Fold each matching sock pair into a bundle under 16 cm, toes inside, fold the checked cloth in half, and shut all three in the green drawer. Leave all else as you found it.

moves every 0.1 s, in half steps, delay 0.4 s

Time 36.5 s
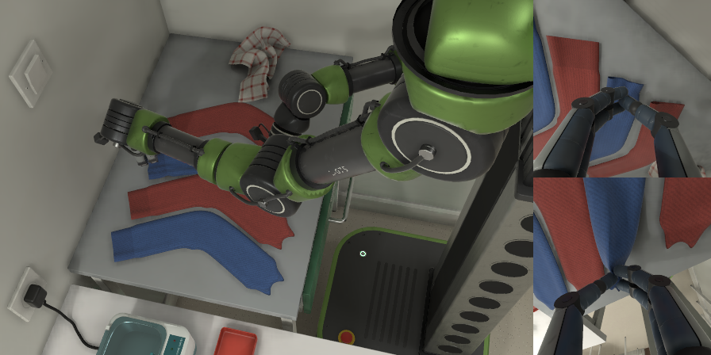C559 R489764406500600494563505577000t500485643i512498644m488499644e581712453 L413764427500600503471497596000t500504643i512499645m488499645e493698367

R471506385492498503500t500511496 L472504387502506506500
R476538392495498506500i500492496 L477536393503506508500t500494497i500504498m500504498
R478560402497496507500m500491496 L481558405506506508500t500501500i500499500m500499500
R483572418504494505500 L485572422502508503500t500502501
R486574433507490503500 L489574437497510500500i500499500
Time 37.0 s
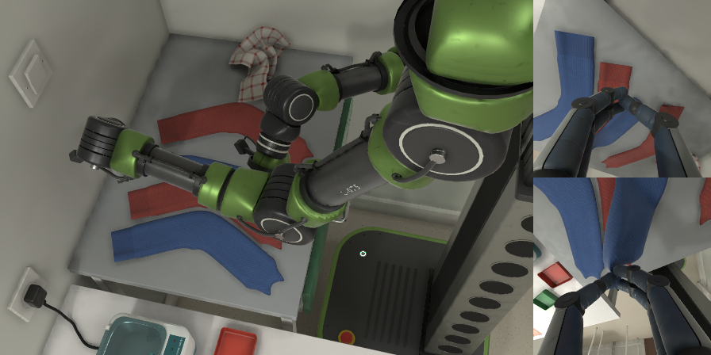C559 R483756382500599486560511579000t500484644i512497645m488498645e568713449 L407756403496600505471494596000t500504643i512499645m488499645e496702357

R488570447513488501500t500512495 L488570452492514496500
R492566454517486500500m500491495 L489564461490516493500t500499500
R493554463519488499500 L491554470490514493500i500501500
R497544472516490498500 L495542476491512494500
R500526483509494499500 L499524486m500501500
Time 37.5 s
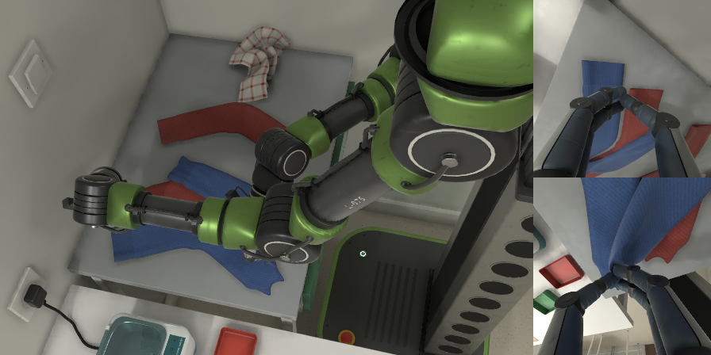C559 R479770367498600490556509582000t500484644i512497645m488498645e558713441 L403769389496600506477494597000t500506644i512497646m488497646e494702351

L501510494496504498500
hold
hold
hold
hold
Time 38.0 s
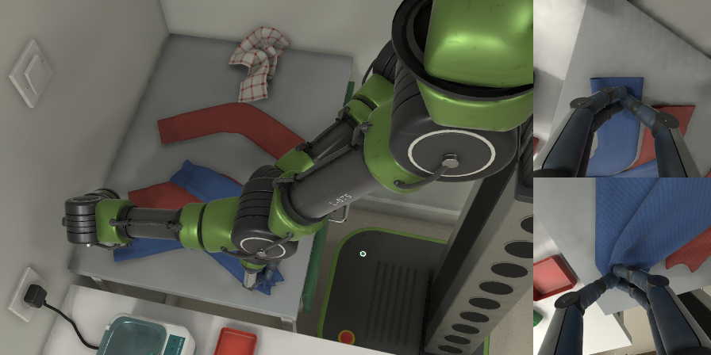C559 R478778361500600500550500586000t500484644i512497645m488498645e551711434 L402778383500600500485500599000t500506644i512497646m488497646e486697351

hold
hold
L502498503
hold
hold
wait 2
